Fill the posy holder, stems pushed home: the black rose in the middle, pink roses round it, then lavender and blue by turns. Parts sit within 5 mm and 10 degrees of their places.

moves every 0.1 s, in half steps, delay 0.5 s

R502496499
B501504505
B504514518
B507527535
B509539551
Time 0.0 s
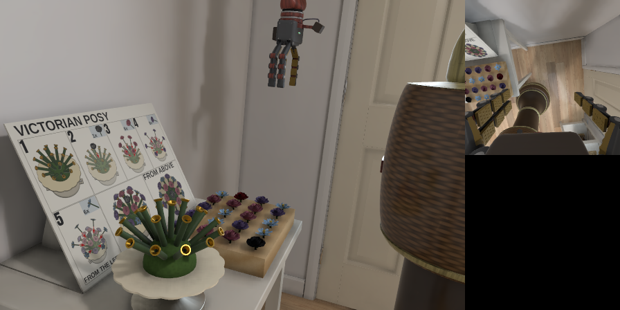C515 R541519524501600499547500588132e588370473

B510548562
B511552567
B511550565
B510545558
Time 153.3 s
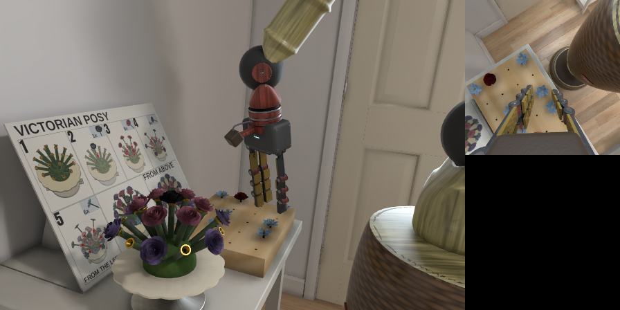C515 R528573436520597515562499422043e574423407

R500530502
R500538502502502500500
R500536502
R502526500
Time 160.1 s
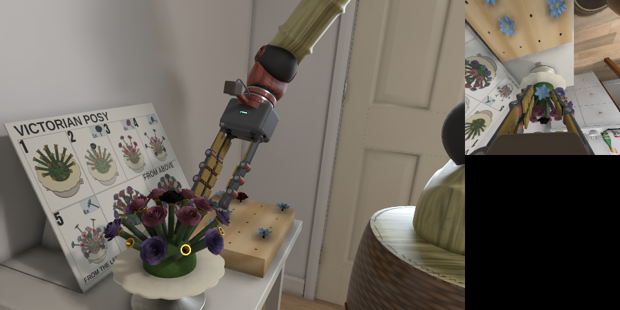C515 R497559403464580453580501440044e583423407

R508492508
R505494503
hold
hold
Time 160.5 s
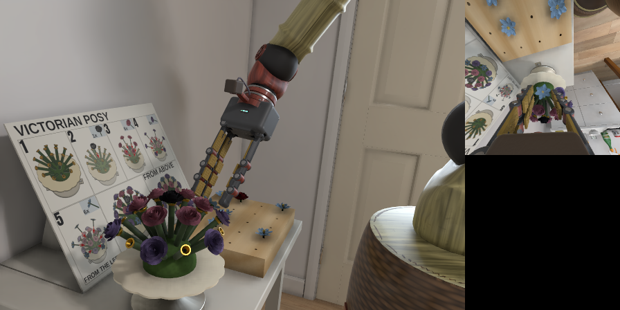C515 R497558404464580453580501440041e585423407

R502498502500500500475
hold
hold
hold
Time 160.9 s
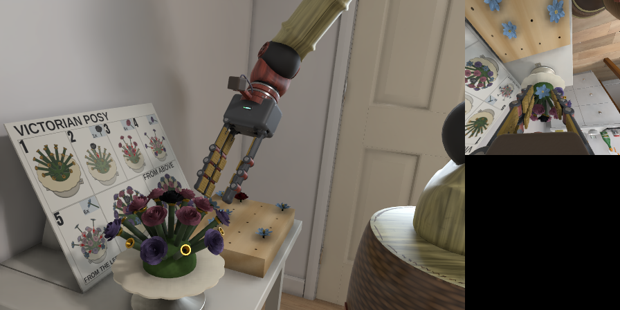C515 R498557405464580453580501440041e585422407

hold
hold
hold
hold
R499500496
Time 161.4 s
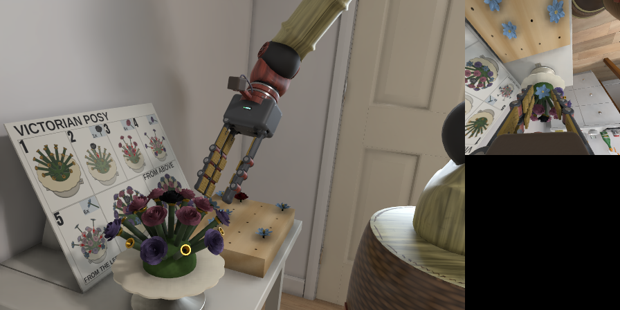C515 R498557405464580453580501440035e585422407

R494506491
R491510488
R493510487
R495508489
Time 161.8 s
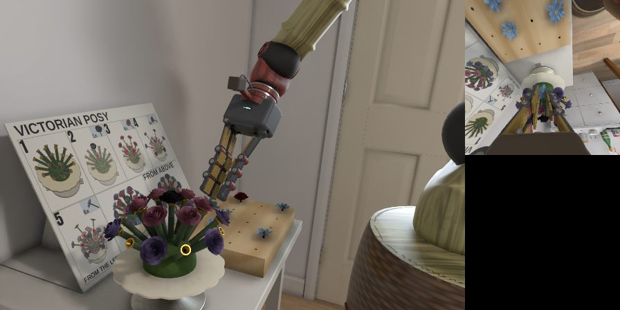C515 R498557405464580453580501440016e585422407

R496506491
R497502495
hold
hold
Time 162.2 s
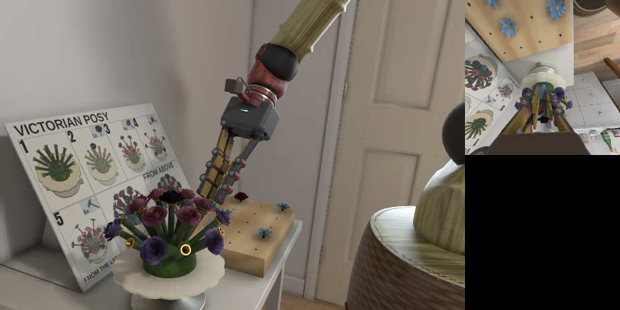C515 R497559403464581453580501440016e583423407

R505488503
R511476514502500500500
R518468537512496497500
R523472556523492495526
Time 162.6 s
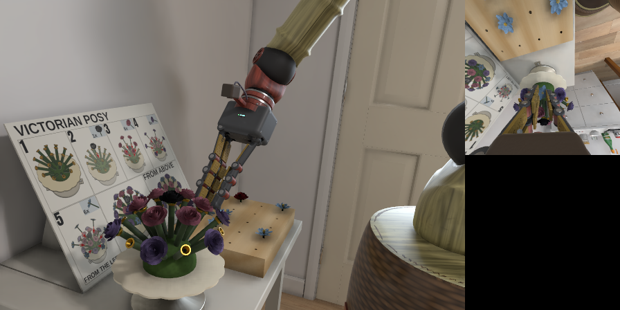C515 R496560402464580453580501440016e582423407

R517484568531488491500
R511498569534486488500
R508508566536486486500
R508512562536484486500
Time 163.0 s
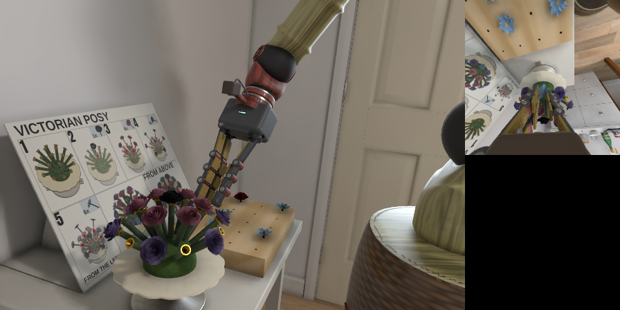C515 R497557404464581454580502440016e586422406

R507512558536484486500
R507514558536484486500
R506520556533484484500
R506524556533484482500
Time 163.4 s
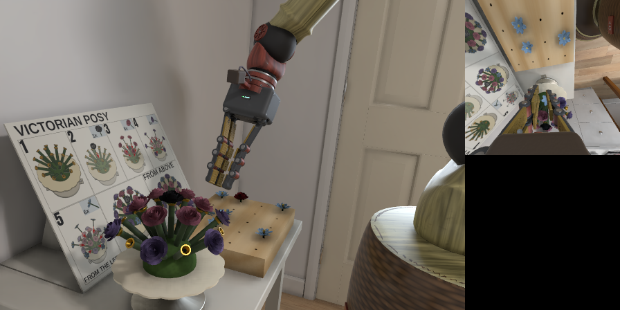C515 R500555418473592470585508449017e587419406

R506528556533484482500
R504532554533484482500
R506540548531486483500
R505542540527488484500
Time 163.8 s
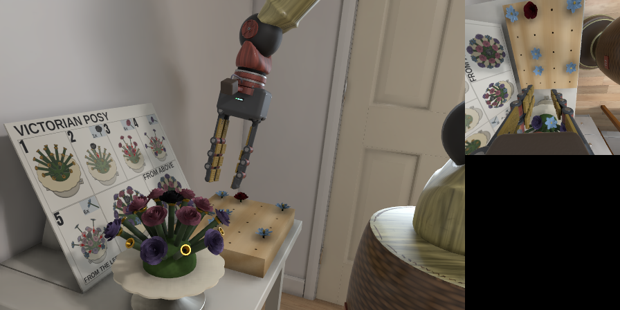C515 R502559430486599491592510461042e582419407

R504534526518490488500
R503524514513494493500
R503510505
R504504501
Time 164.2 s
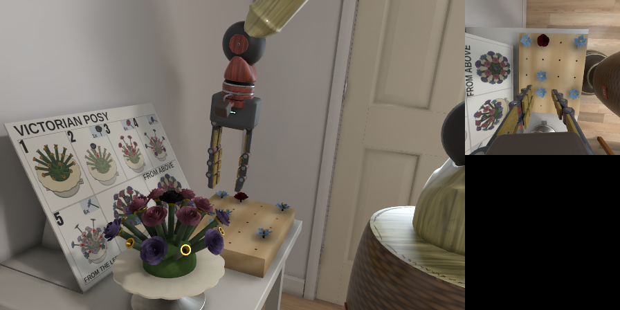C515 R503566441499599513596504474042e572423408

hold
R502498502
hold
hold
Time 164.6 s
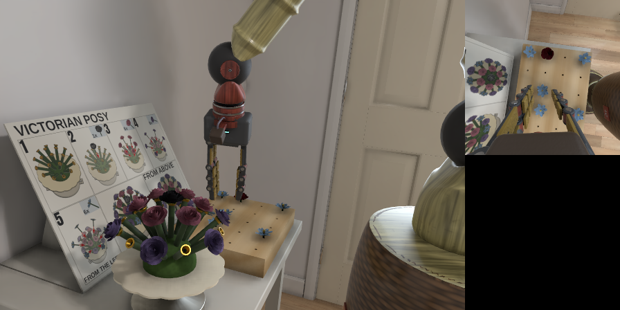C515 R503573446506597524598500480042e565426409

R500512502
R500528502
R500540502
R500538500
R502528500
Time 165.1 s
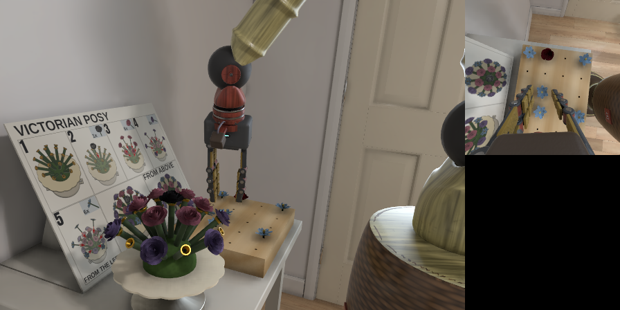C515 R503573446505597525598500480042e565426409

R502512500
hold
hold
hold
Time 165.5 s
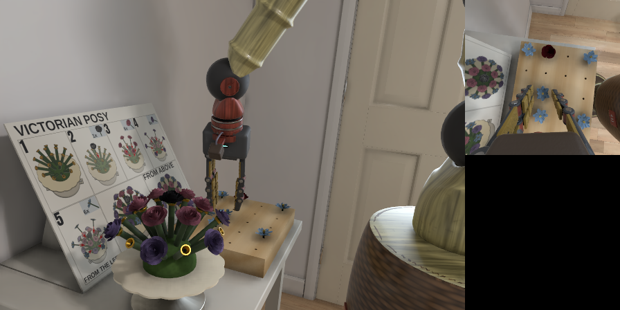C515 R503581447506597525598499480042e560430411

R500498500500500500485
hold
hold
hold
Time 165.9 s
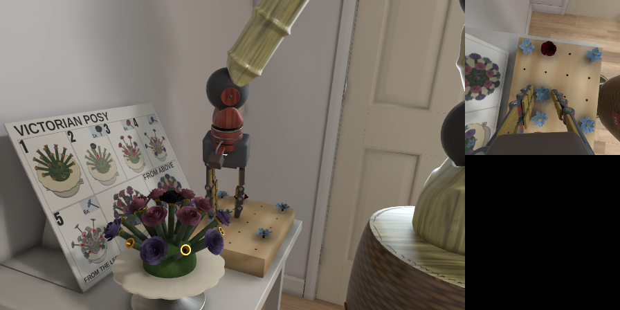C515 R503583447505597525598500480042e559431411

hold
hold
hold
hold
R502494502
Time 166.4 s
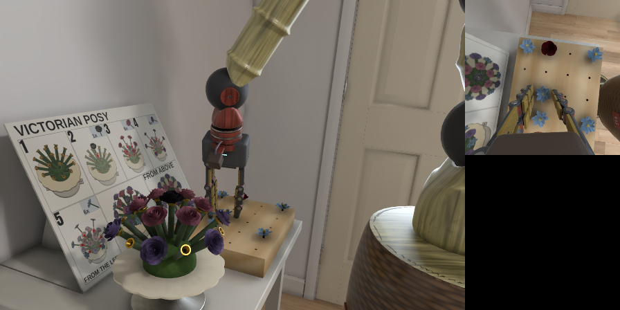C515 R503583447505597525598500480042e558431411

R502482502500500500496
R502464502
R502436500
R500412498498498498500
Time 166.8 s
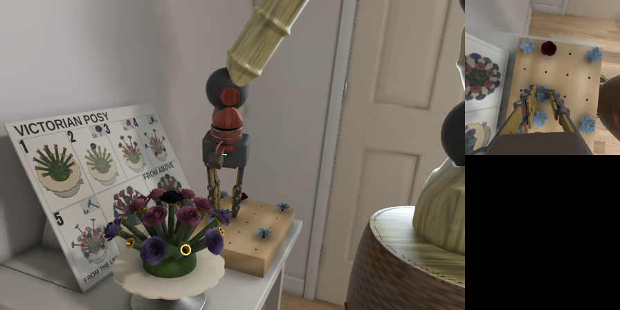C515 R503583447505597525598500480030e558431411

R490406490489490494500
R478414482477484491500
R463432473471480490500
R457446464469478490500
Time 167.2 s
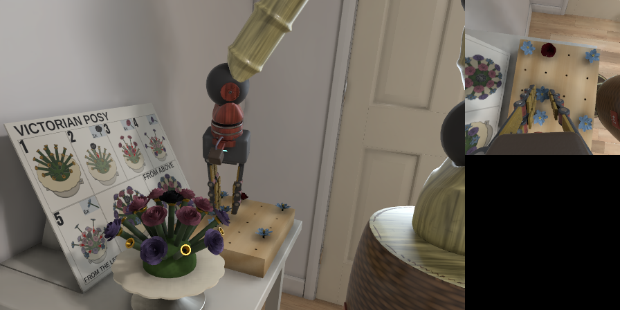C515 R503578447505597525598500480030e563428410

R456458460470478492500
R456464459468478493500
R458470456468478495500
R456476457469478497500
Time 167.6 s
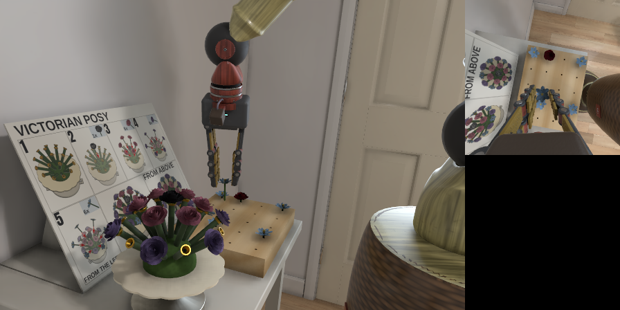C515 R500560444507599515599495488029e570422409

R455480455467478499500
R455484453467478499500
R454488449467478499500
R451494447467480501500
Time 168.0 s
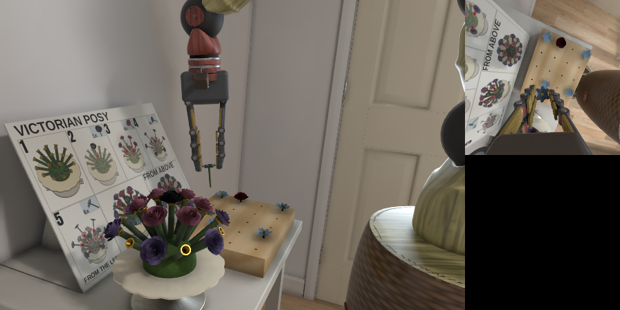C515 R490552435512599495599488506029e563424411

R451502447470482503500
R458510450474484502500
R471514463480488502500
R485516479486494503500
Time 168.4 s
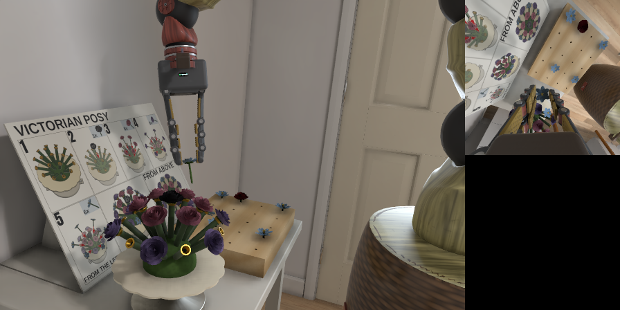C515 R480548426516596475596491525029e554428414

R496510491
R500502498
R500498500
hold
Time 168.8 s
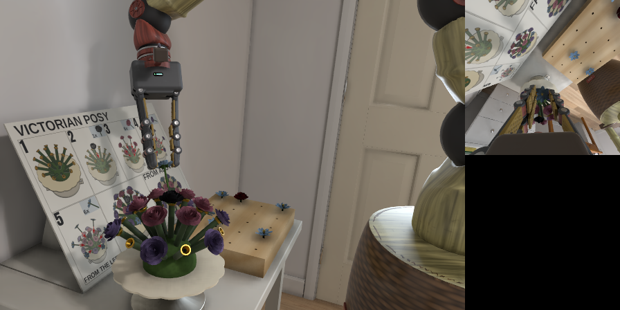C515 R470549415519589459592498538029e544435416

hold
R505502493500502502500
R510508488501502506500
R513510483501502506500
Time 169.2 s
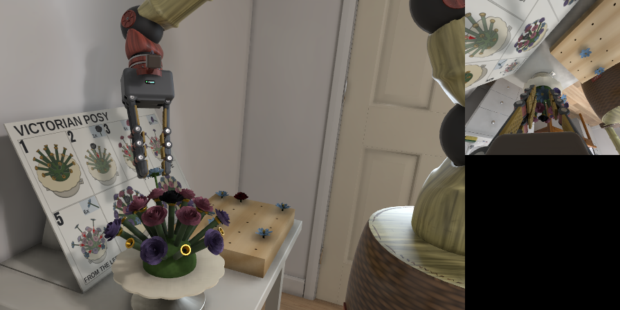C515 R468551413519588455592500540029e542436417

R511510483
R507510484
R507512486
R508512488495500497500
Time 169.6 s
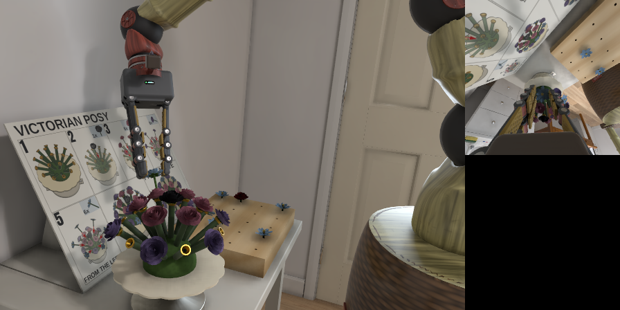C515 R468552412518588455592501539029e543435416

R506512490489500496500
R507514492487500495500
R507512492489502496500
R505508495
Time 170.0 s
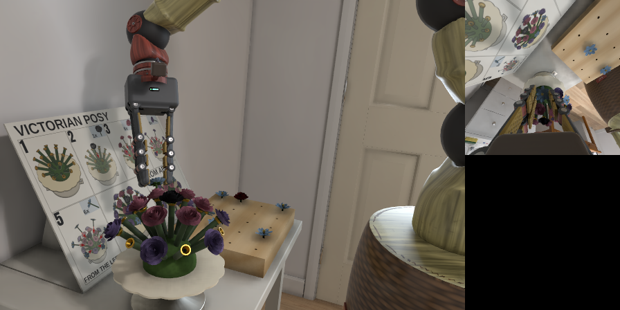C515 R470555409516588456592503538029e544435414

R503500497500500500500
hold
hold
R502498502500500500510
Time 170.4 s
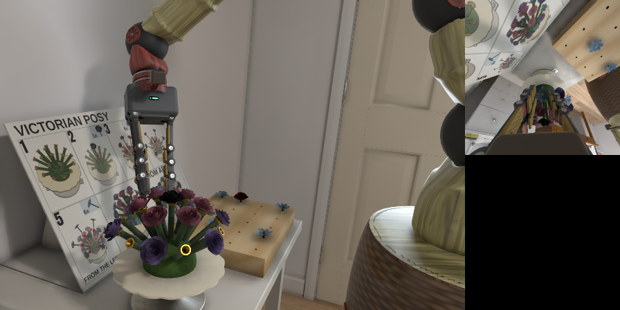C515 R471558407518584450592502538029e540438417

R502496502500500500508
hold
hold
hold
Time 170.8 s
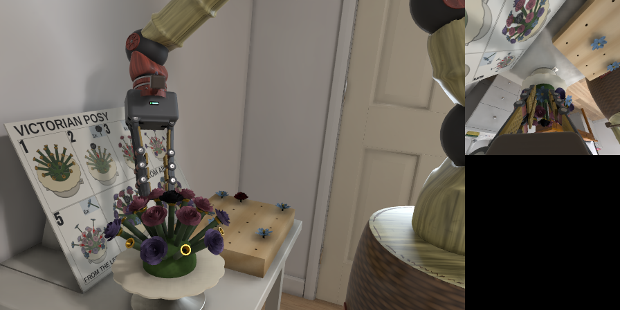C515 R471559406519584449593502538029e540438416

hold
hold
R501494504
R498490511
R497488513
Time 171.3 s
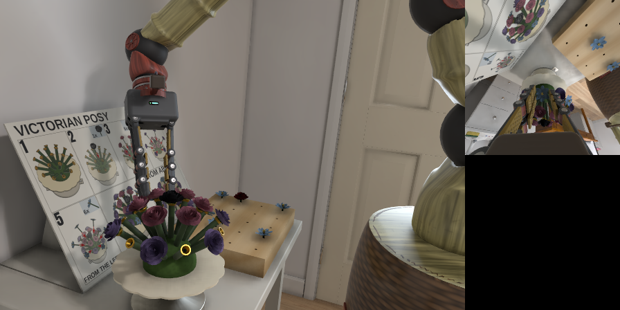C515 R471559406519584449593502538037e540438417

R498488511
hold
hold
R502496500500500500479
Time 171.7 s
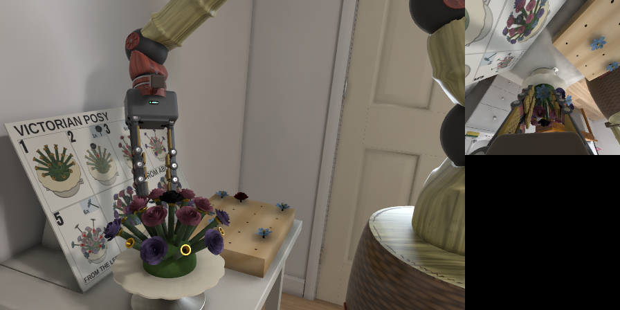C515 R471558407519584449593502538037e540438417

hold
hold
hold
hold
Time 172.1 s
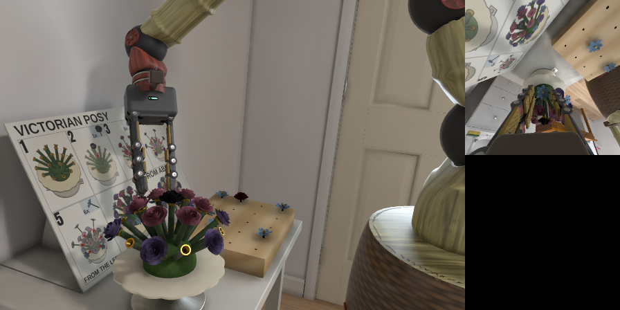C515 R470557408519584449593502538037e540438417

hold
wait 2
R502498500
R505504495
R508508488
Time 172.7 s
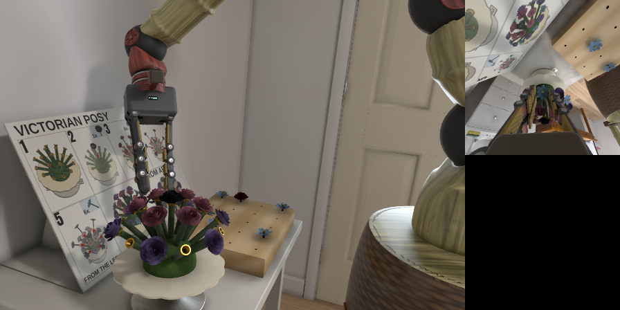C515 R470557408519584449593502538021e540438417

R509510484
R507508486
R508506488
R507504492
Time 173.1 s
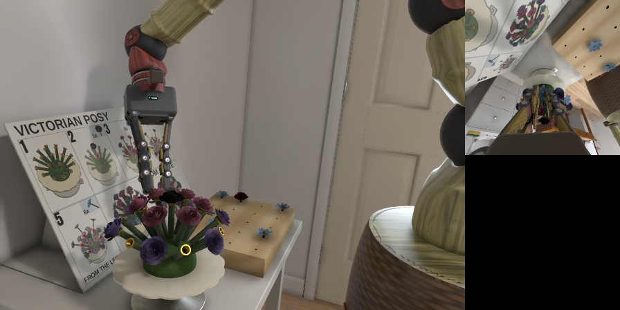C515 R470557408519584449593502538016e540438417

hold
hold
R503490503
R502478516
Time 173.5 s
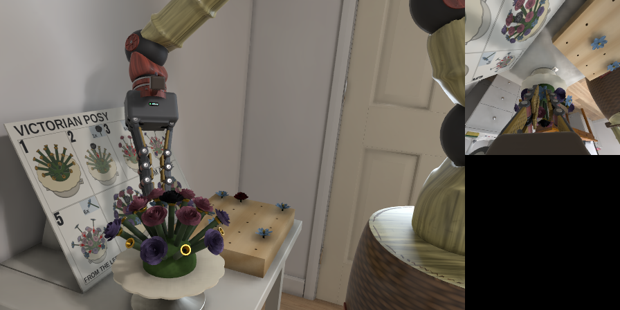C515 R472560405519584449593502538016e540438416

R506468544506496507500
R516466570511490514526
R530478588516486519500
R537494594519482522500
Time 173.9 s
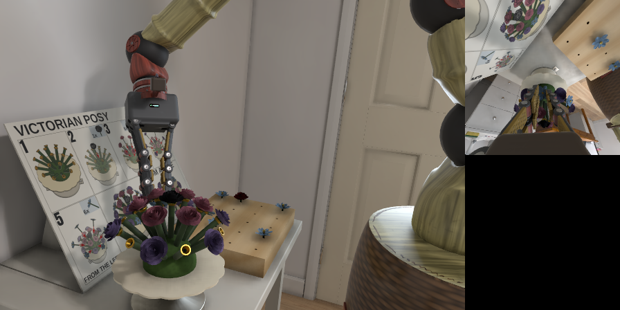C515 R472560405519584449593502538016e540438416

R541504593522480524500
R538506590524480523500
R539508584525480521500
R539510582527480521500
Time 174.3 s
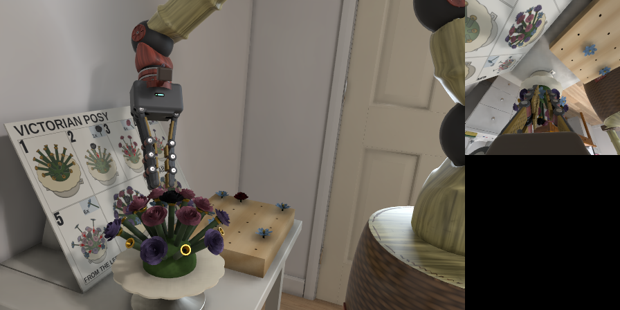C515 R474554415515587454590506542016e547434418

R538514580527480519500
R538516580527480519500
R538520580529478518500
R539522582528478516500
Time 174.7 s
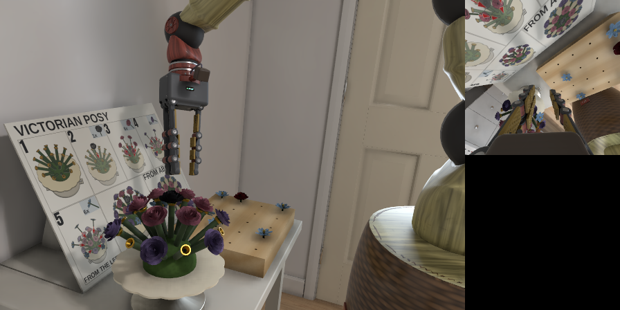C515 R482556435505595469582514556042e558428419

R539528582528480516500
R539534582530480514500
R537540574527482512500
R530542563523486509500
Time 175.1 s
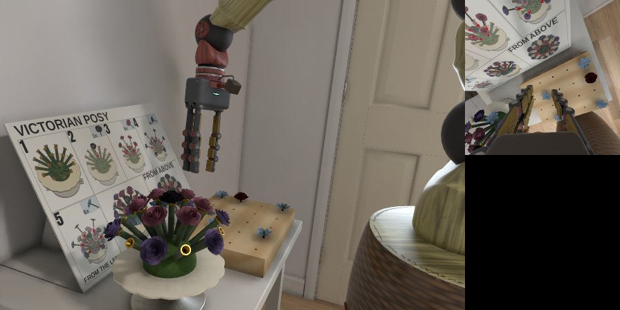C515 R490559452494599487571514569042e567426419

R521536540516490507500
R511524520511494504500
R508512507
R504504501
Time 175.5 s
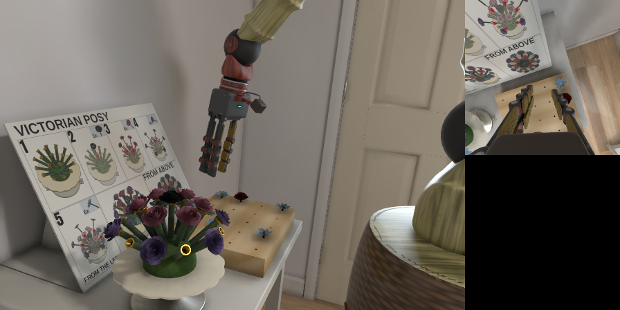C515 R498566469483598505558506581042e572426422

R502498500502500500500
hold
hold
hold
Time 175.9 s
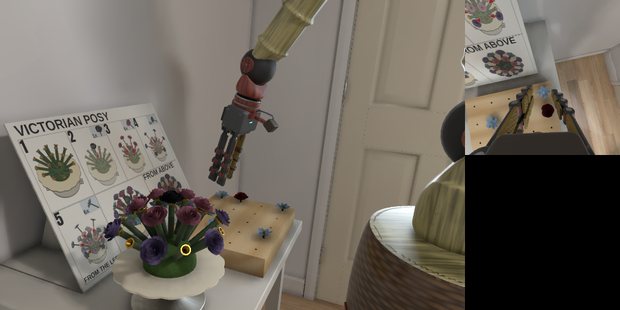C515 R501573477478597513552500585042e571428424

hold
hold
R502498498
hold
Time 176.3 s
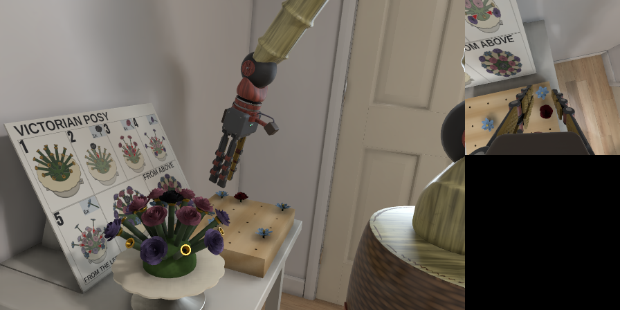C515 R502574477479597514552499585042e571428424

R503496497
hold
R502496498
R502500498
R502512498500500502500
R502526498
R502536498
R502536498
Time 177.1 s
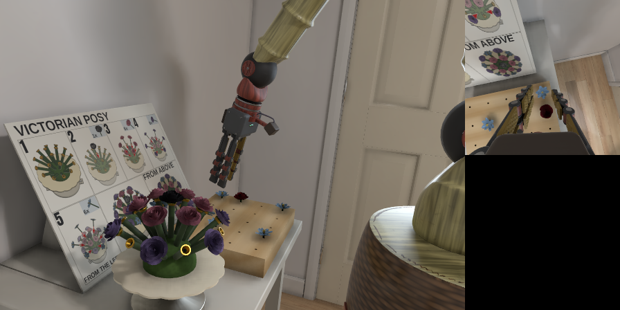C515 R502574477479597514552499585042e571428424

R502524498
R502512498
hold
hold
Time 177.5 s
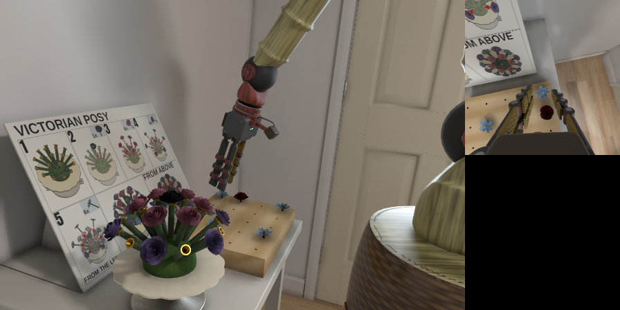C515 R502578476478597514552500585042e569430426

hold
R502496500500500500490
hold
hold
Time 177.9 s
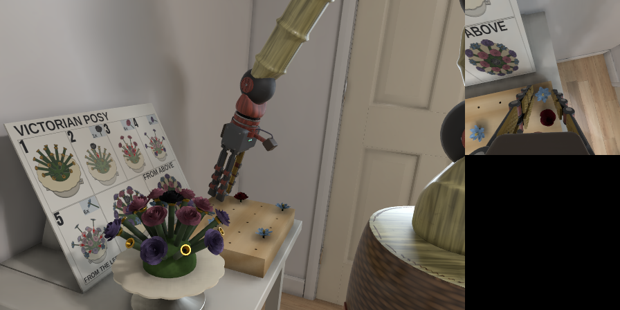C515 R502583476478597514553500585042e566432428

hold
hold
hold
R502490498
R503474497500500500496
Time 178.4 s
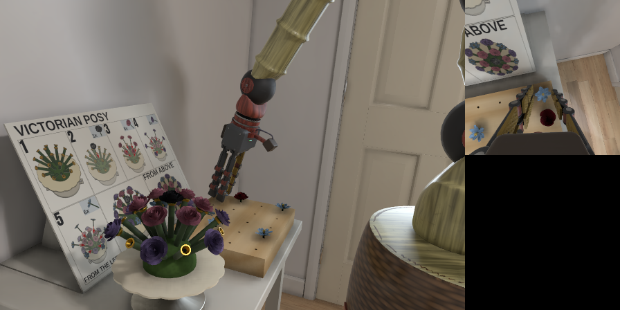C515 R502583476478597514553500585037e566432428

R502448498
R502418498
R495402489499498496500
R484398475497494488500
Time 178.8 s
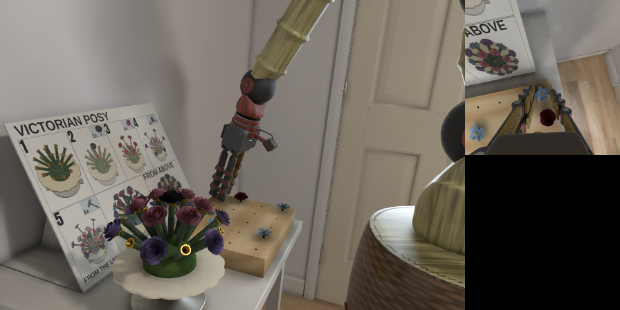C515 R502583476478597514553500585035e567432427

R470406457496492482500
R459418437496490480500
R454432422496490480500
R452444414495488479500
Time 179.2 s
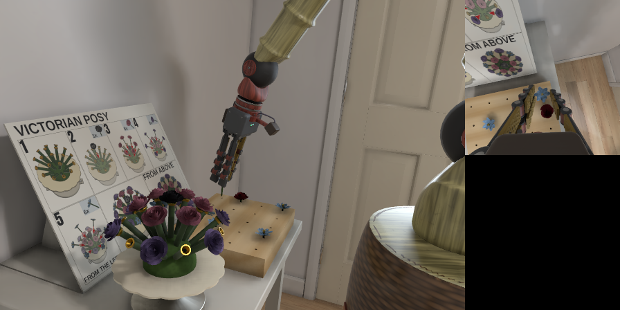C515 R502568475478597514552500585035e574426421

R449454411493488479500
R447462409493488479500
R444468406491488477500
R446474403491488477500
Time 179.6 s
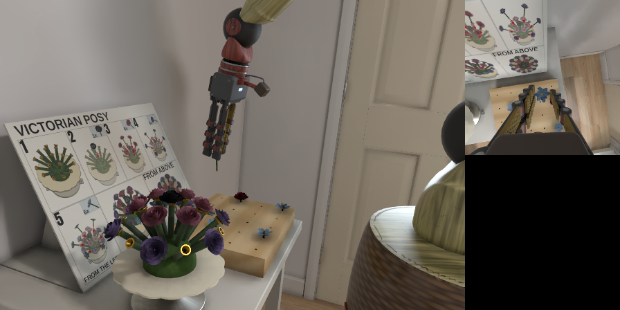C515 R494551464491599511546495589035e575422414

R446480403491488477500
R446484403491488477500
R446490403489488478500
R445494401489488480500
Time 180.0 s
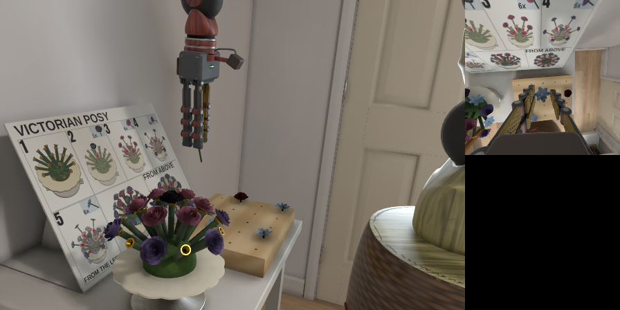C515 R482542445506600507537492593035e566423410

R447500401489490480500
R447506401489490480500
R448514403489490480500
R448522405490490482500
